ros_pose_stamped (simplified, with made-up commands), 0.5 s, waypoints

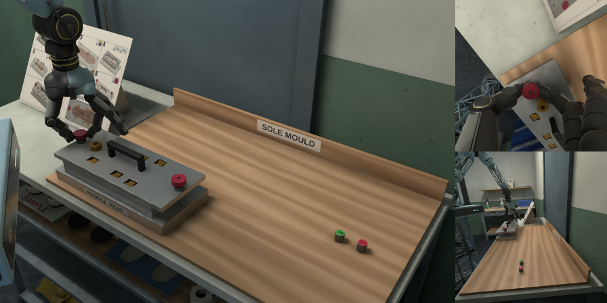R 285 448 117, 0 0 -100, 100 4 0, 26, tips 0 -27 176, 30 105 171, 0 23 178, -30 104 172. Base. Camera 314 -640 729, 26 79 -55, 95 -32 0
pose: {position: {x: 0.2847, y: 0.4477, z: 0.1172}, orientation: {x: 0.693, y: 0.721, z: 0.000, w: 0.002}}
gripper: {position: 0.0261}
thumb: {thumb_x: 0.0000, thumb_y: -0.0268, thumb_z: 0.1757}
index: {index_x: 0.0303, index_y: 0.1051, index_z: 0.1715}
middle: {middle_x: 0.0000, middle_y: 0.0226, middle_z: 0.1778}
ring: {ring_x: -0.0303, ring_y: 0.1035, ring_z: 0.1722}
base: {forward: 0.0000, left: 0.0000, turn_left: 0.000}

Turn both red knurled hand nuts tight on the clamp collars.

pose: {position: {x: 0.2848, y: 0.4476, z: 0.1178}, orientation: {x: 0.694, y: 0.720, z: 0.000, w: 0.001}}
gripper: {position: 0.0063}
thumb: {thumb_x: 0.0000, thumb_y: -0.0036, thumb_z: 0.1663}
index: {index_x: 0.0303, index_y: 0.0962, index_z: 0.1754}
middle: {middle_x: 0.0000, middle_y: -0.0125, middle_z: 0.1605}
ring: {ring_x: -0.0303, ring_y: 0.0980, ring_z: 0.1756}
base: {forward: -0.0001, left: 0.0001, turn_left: 0.000}
